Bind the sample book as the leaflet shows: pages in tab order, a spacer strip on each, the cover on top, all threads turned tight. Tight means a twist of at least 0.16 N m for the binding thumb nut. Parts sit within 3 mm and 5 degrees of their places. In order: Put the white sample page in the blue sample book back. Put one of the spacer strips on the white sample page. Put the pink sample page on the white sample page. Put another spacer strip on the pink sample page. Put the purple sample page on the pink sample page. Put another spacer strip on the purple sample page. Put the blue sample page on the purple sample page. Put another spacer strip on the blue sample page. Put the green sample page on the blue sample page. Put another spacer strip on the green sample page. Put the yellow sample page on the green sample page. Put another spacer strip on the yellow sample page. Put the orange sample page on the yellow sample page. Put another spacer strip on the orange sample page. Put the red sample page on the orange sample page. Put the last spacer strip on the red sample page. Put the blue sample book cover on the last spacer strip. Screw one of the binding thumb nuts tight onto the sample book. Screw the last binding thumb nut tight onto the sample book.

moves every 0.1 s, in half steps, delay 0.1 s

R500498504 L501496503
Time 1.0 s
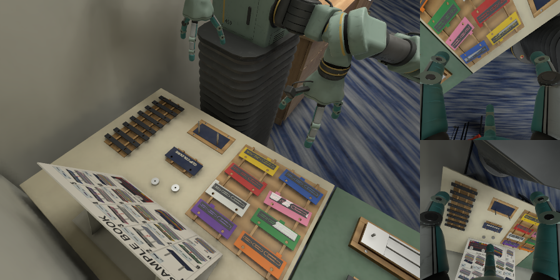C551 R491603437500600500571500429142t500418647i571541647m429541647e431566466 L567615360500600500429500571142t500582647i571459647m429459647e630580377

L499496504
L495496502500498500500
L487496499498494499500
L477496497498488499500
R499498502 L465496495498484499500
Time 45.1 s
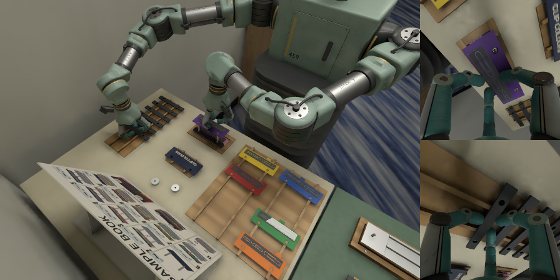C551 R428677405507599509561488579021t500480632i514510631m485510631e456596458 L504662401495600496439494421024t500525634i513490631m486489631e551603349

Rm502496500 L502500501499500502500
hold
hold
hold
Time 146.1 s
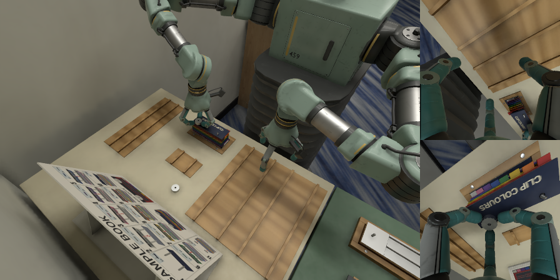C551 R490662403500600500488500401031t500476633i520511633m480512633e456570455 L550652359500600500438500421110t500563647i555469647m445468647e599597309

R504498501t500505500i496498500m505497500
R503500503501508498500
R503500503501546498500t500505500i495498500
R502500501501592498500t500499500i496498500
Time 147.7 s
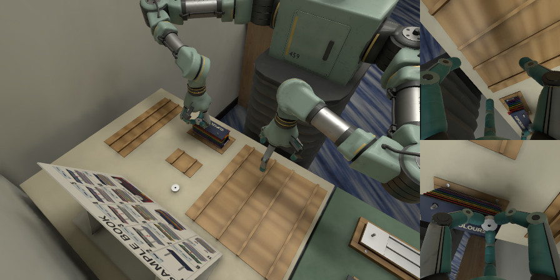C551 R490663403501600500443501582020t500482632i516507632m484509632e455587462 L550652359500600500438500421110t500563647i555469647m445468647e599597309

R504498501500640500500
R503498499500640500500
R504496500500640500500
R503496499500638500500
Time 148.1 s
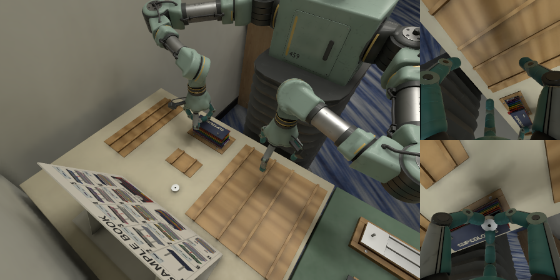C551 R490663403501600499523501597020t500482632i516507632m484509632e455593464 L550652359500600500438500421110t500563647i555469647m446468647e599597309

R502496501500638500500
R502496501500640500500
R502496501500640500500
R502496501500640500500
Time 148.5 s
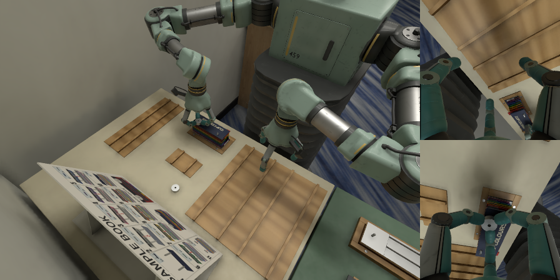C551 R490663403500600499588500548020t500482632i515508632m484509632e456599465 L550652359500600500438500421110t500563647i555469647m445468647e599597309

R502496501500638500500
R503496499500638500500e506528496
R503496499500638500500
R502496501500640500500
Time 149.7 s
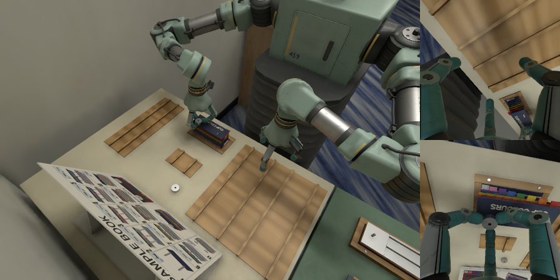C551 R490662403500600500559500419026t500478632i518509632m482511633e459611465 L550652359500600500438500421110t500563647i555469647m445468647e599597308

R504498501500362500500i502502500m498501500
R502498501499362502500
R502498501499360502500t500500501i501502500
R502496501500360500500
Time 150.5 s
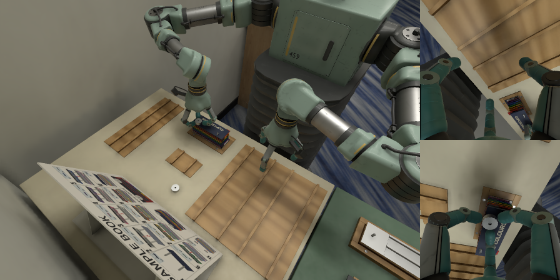C551 R490662403500600499575501567031t500477633i520512632m480512633e456598464 L550652359500600500438500421110t500563647i555469647m445468647e599597308

R502498501499362502500
R504496501500360500500
R502496501500360500500
R502496501500360500500e498464488
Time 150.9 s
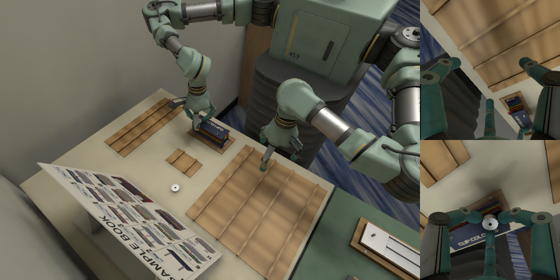C551 R490662403500600499501501600031t500477633i520512632m480512633e455593464 L550652359500600500438500421110t500563647i555469647m445468647e599597308

R502498501499362502500
R502496501499362502500
R504498501500362500500
R502496501500360500500
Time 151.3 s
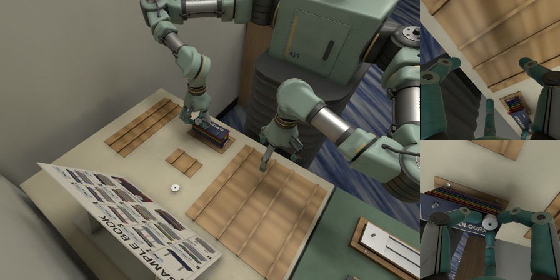C551 R490662403501600499426501568031t500477633i520512632m480512633e455587462 L550652359500600500438500421110t500563647i555469647m445468647e599597309

R502498501500360500500
R502496501499362502500e503464482
R502498501499362502500
R502498501499362502500
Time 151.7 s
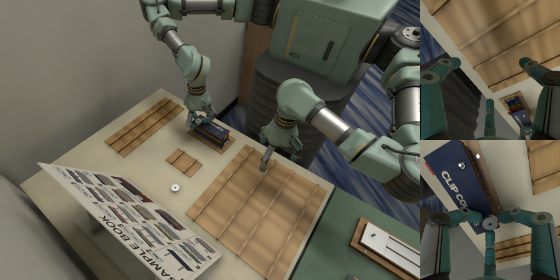C551 R490662403501600500400501491031t500477633i520512632m480512633e455581460 L550652359500600500438500421110t500563647i555469647m445468647e599597309

R502496501502360501500
R504496501502360501500
R502496501502360501500
R503496499500370500500e504464478
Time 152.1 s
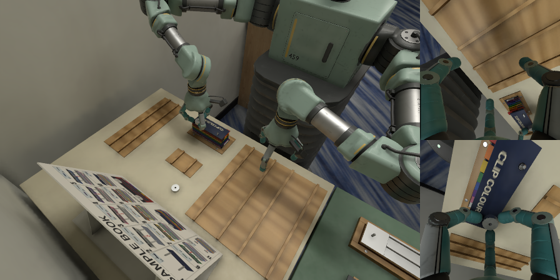C551 R490662403500600500440501420031t500477633i520512632m480512633e456575457 L550652359500600500438500421110t500563647i555469647m446468647e599598308

R502498501500408500500
R502498501500452500500
hold
hold
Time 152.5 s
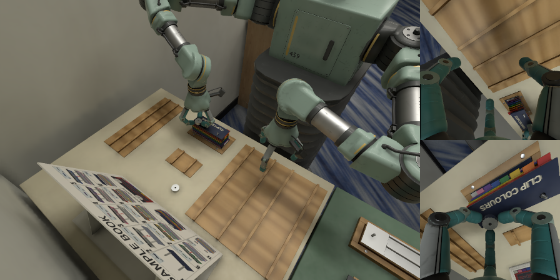C551 R490662403500600501487501401031t500477633i520512632m480512633e456570455 L550652359500600500438500421110t500563647i555469647m446468647e599597309

hold
Rt500505500i497498500m504497500
R504498500497508501500i496498500
R504498500497546501500t500505500i496498500m504497500
R503498499497592501500t500499499i496498500m505497499
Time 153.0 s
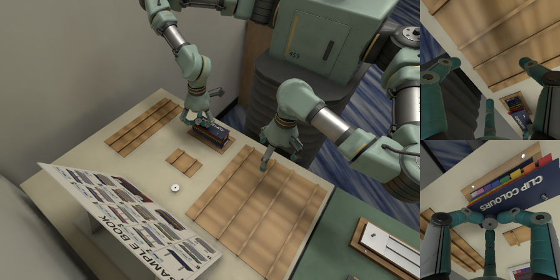C551 R490662403500600500487500401025t500480633i518510632m482510633e456570455 L550652359500600500438500421110t500563647i555469647m445468647e599597309

R502498501500624500500i496498500m500500499
R502498501500636500500t500502499i498499499m503498498
R501498503501638498500t500507497i493497495m507495495
R504498501500640500500t500511494i489494491m512491491
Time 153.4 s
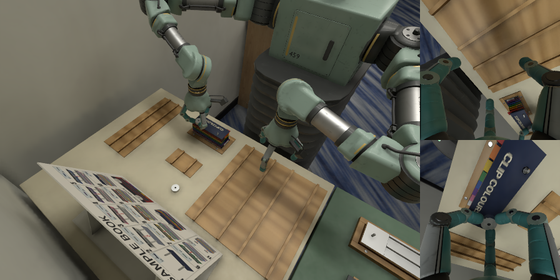C551 R490662403500600500431500427022t500479632i516509633m484510633e456575457 L550652359500600500438500421110t500563647i555469647m445468647e599597309

R502498501500640500500t500511494i488493491m513490490
R504496501500640500500
R502496501500640500500
R503496499500640500500
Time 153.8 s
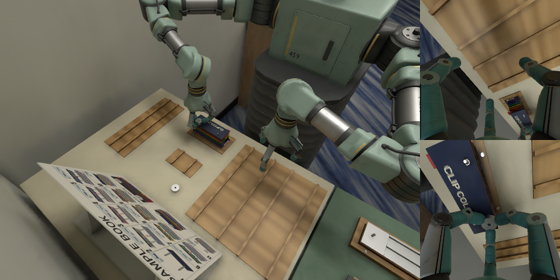C551 R490663403500600500400500502020t500481632i515509632m485510632e455581460 L550652359500600500438500421110t500563647i555469647m446468647e599597309

R503496499500638500500
R502496501500630500500e502528507
R504496501500592500500
R504496501499548502500
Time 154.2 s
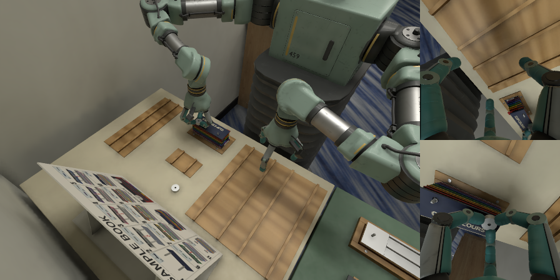C551 R490663403501600500434500575020t500482632i515509632m485510632e455587462 L550652359500600500438500421110t500563647i555469647m445468647e599597309

hold
hold
R503496499500500500500m512489490
hold
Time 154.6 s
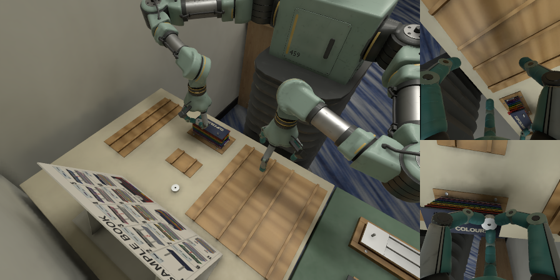C551 R490663403500600500451500587020t500482632i515509632m485510632e455588462 L550652359500600500438500421110t500563647i555469647m445468647e599597309

hold
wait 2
R502496501500516500500
R502496501500536500500
R502498501500562500500
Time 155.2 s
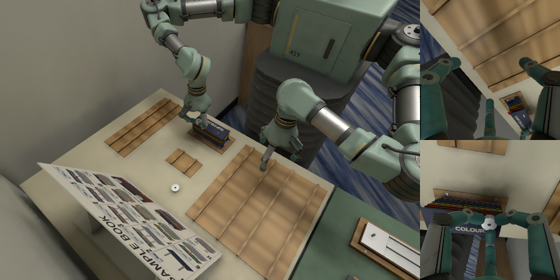C551 R490663403501600500453500588020t500482632i515509632m485510632e455588462 L550652359500600500438500421110t500563647i555469647m445468647e599597309

R503496499500580500500
R504496500500590500500
R503496499500594500500
R503496499500596500500i489492491m512488490
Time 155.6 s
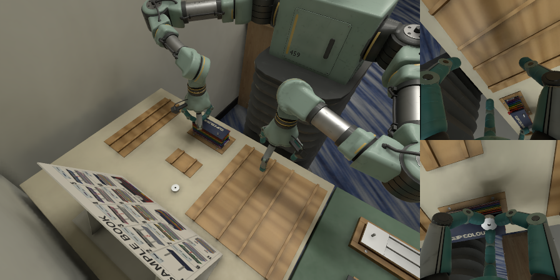C551 R490663403501600500493500600020t500482632i514509632m485509632e455592463 L550652359500600500438500421110t500563647i555469647m445468647e599597309

R503496499500596500500
R502496501500596500500
R502496501500596500500
R502498501500598500500
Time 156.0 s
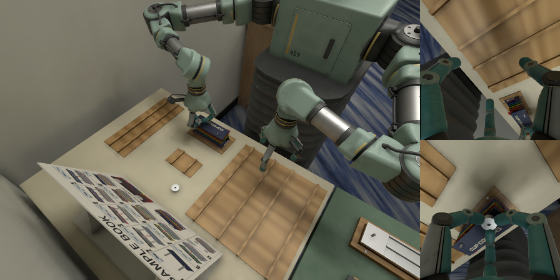C551 R490662403501600500549500587020t500481633i514509632m485509632e456596464 L550652359500600500438500421110t500563647i555469647m445468647e599597309

R502498501500598500500
R502496501500596500500
R502496501502592501500
R502498501500500500500m509486490
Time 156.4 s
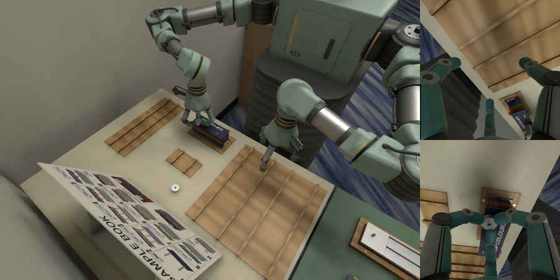C551 R490663403501600499589500546020t500481633i516507632m486510632e457600465 L550652359500600500438500421110t500563647i555469647m446468647e599597309

hold
hold
hold
hold
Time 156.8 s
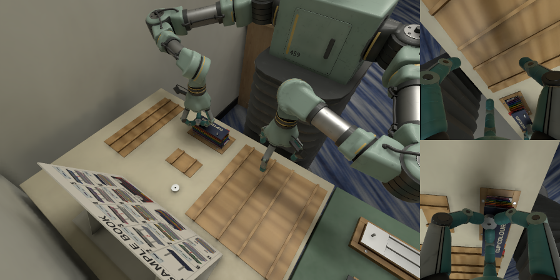C551 R490663403501600499589500546020t500481633i515508631m485508632e457601465 L550652359500600500438500421110t500563647i555469647m445468647e599597309

R502498501500504500500
R502498501500518500500
R502498501500530500500
R502498501500528500500
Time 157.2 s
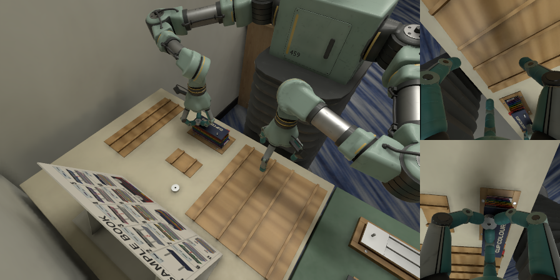C551 R490663403501600499591500542020t500481633i516507632m485509632e457601465 L550652359500600500438500421110t500563647i555469647m445468647e599597309

Rt500511493i487495492
hold
hold
hold
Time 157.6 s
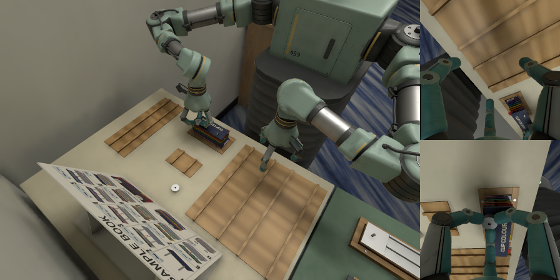C551 R490663403500600499594500533020t500481633i516506632m486509632e457602465 L550652359500600500438500421110t500563647i555469647m446468647e599597309

R502496501500508500500
R502496501500512500500
R502496501500512500500i486496491m510489492
hold
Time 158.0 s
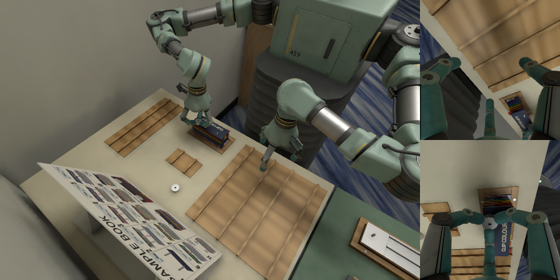C551 R490663403501600499595500530020t500481633i517507632m485507632e457602465 L550652359500600500438500421110t500563647i555469647m445468647e599597309

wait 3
Rt500505496i492498495m505494496
R500492500t500500499i499500500m501500500
R500476500t500498500i501501500m499501500
R502460494500498500500t500497500i502501500m497501500
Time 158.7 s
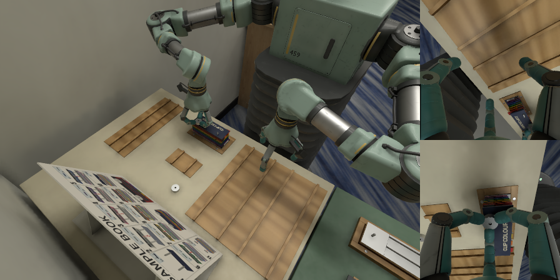C551 R490662403501600499596500528020t500481632i518507632m485507632e457602465 L550652359500600500438500421110t500563647i555469647m445468647e599597309

R507454473500490500500t500496500i503501499m497502499
R513464445500480500500t500493500i506504500m492505500
R519478415500468500500i505505500
R519490392499460502500
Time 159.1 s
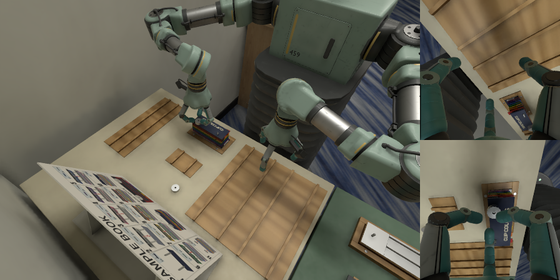C551 R490656399501600499595500532029t500477632i521509632m481510632e457599461 L550652359500600500438500421110t500563647i555469647m445468647e599597309

R513498380501454503500i501503500
R504504381501454503500
R487506385500452500500
R472510392500454500500
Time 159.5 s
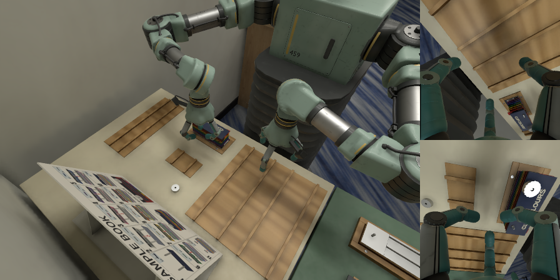C551 R493656379500600500583500555038t500473632i524513632m476513632e459597441 L550652359500600500438500421110t500563647i555469647m445468647e599597309

R455510396498454499500
R443514400497454501500
R433516404497452501500
R432522411499452502500
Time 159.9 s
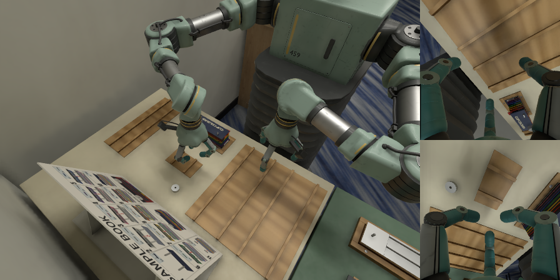C551 R486658360501600500565499576038t500473632i524513632m476513632e464594427 L550652359500600500438500421110t500563647i555469647m446468647e599597309

R437528421499454502500
R449536434499458504500
R465540458497466503500
R481538477497474501500
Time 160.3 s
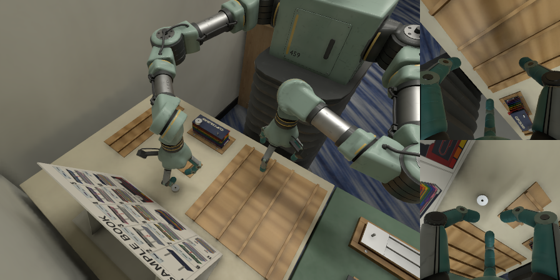C551 R475663345501600501541499591038t500473632i524513632m476513632e471594415 L550652359500600500438500421110t500563647i555469647m445468647e599597309

R492524493
hold
hold
hold
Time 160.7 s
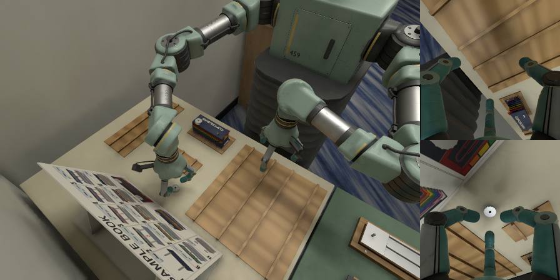C551 R472669342500600500531500595038t500473632i524513632m476513632e473596412 L551652359500600500438500421110t500563647i555469647m445468647e599597309

R503512503499500502500
R503528503
R503542503
R501544503
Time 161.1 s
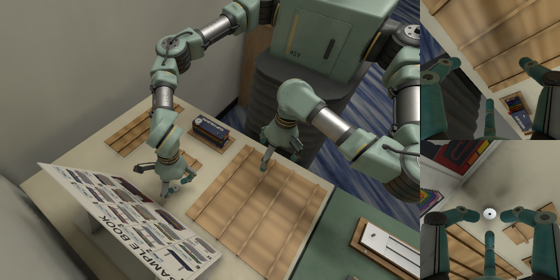C551 R472672342500600500530500595038t500473632i524513632m476513632e473598412 L551652359500600500438500421110t500563647i555469647m446468647e599597309

R501542503e511536487
R501534503e510532491
R503522503
hold
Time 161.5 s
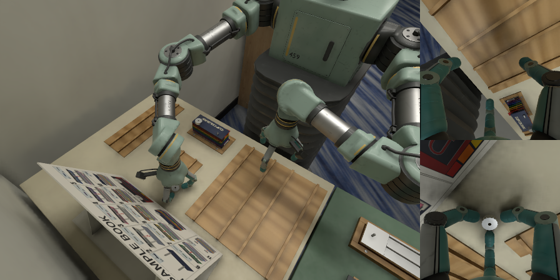C551 R472679342500600500531500595038t500473632i524513632m476513632e475603411 L551653359500600500438501421110t500563647i555469647m445468647e599597309

Ri500500501m500501501
Rt500505501i497499501m503499501
Rt500513501i490495501m510495501
Rt500512500
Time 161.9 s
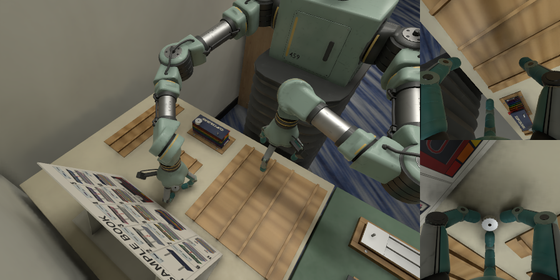C551 R472679342500600500531501595035t500475633i522513632m478513632e475604411 L551652359500600500438500421110t500563647i555469647m446468647e599597308

Rt500499499i499499499m501499499
Rt500499498i497498497m502499497
Rm503499497
R501500503
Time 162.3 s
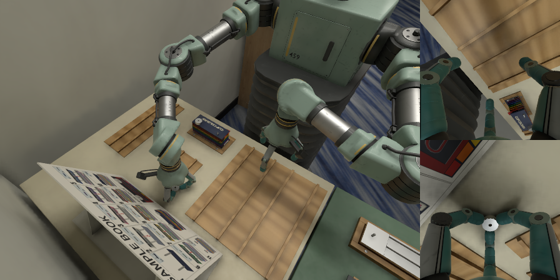C551 R472680342500600500531500595023t500481631i517510631m483510631e475604411 L551652359500600500438500421110t500563647i555469647m446468647e599597308

Rt500502500m503498499
R501496503
R501482503
R503462503500498500500
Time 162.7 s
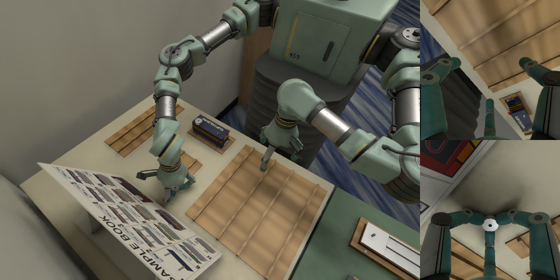C551 R472679342500600500531500595022t500481631i517510631m484509631e475604411 L551652359500600500438500421110t500563647i555469647m446468647e599597308

R507428509500496500500m503499499
R514404519500492500500t500501499m502499499
R527398534500482500500i498499500m501500500
R543412554500474500500
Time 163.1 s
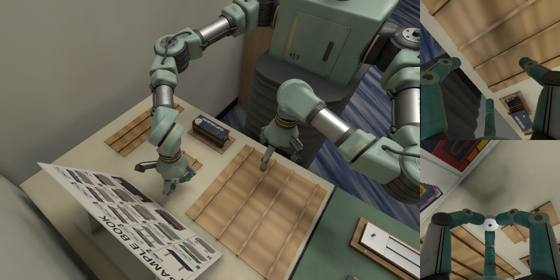C551 R474668344499600499527501596022t500481632i517510631m484509631e472598413 L550652359500600500438500421110t500563647i555469647m445468647e599597308

R557438572502464501500
R564460582503458499500m503499499
R569476586503456499500t500502499i496498498m504498498
R571484586501456498500
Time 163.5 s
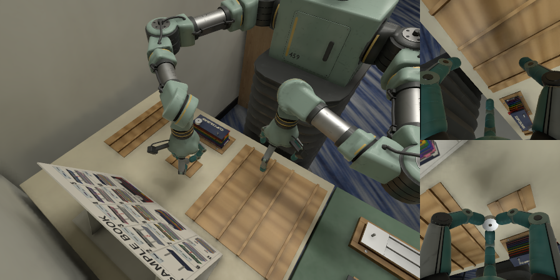C551 R483657355499600500506501600022t500481631i517510632m484509631e466589422 L551652359500600500438500421110t500563647i555469647m445468647e599597308

R570486588501454498500
R570486588501454498500
R569486587503454499500
R569486587503456499500
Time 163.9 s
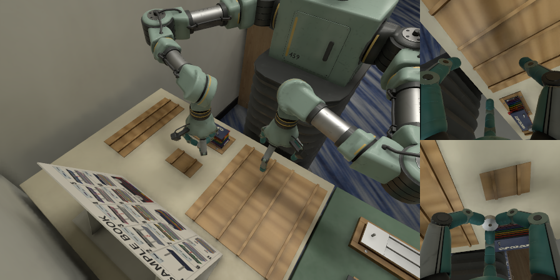C551 R495655371500600499479501598021t500481631i516509632m484509631e461587431 L550652359500600500438500421110t500563647i555469647m446468647e599597308

R565486586503456499500
R559488579501460498500
R542494562500468500500
R527502541500468500500
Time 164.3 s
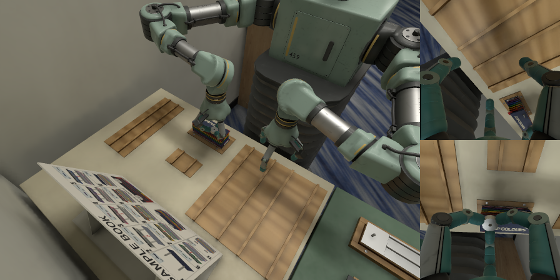C551 R505653385500600500455500589021t500481631i516509632m484509631e459585437 L551652359500600500438500421110t500563647i555469647m445468647e599597308

R513504520502440501500
R506502507503404499500
R504498501503376499500
R502496501501364498500
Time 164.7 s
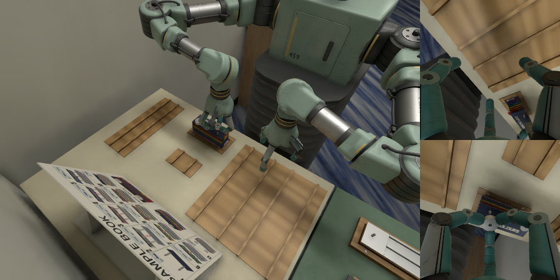C551 R507654389500600500423500564021t500481631i516509632m484509631e459583438 L550652359500600500438500421110t500563647i555469647m445468647e599597308

R502496501500362500500
R502498501498360499500
R502498501500360500500
R502498501500360500500
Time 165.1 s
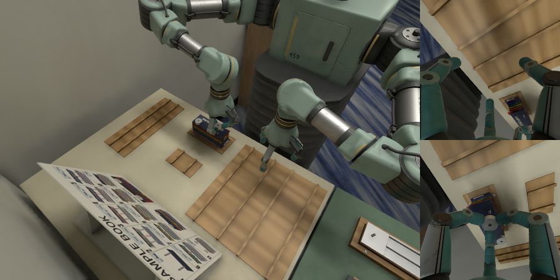C551 R507654389500600500401500486021t500481631i516509632m484509631e460576436 L550652359500600500438500421110t500563647i555469647m446468647e599597308

R502496501500362500500
R502496501500370500500
R502496501500408500500
R502498501500452500500
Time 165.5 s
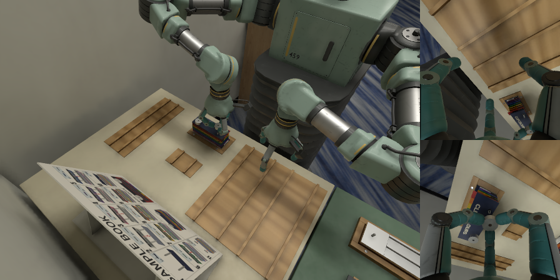C551 R507654389500600500441500419021t500481631i516509632m484509631e461570435 L550652359500600500438500421110t500563647i555469647m445468647e599597308

hold
hold
hold
R501506503t500503500i495497497m505497498
R500514504t500505498i492495495m508496496
